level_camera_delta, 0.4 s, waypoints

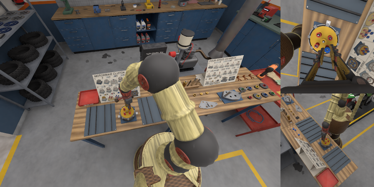R -98 806 406, 0 100 0, -47 0 88, 21. Base. Camera 926, 0 83 56, 100 0 0

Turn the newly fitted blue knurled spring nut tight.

R499500500500606500491
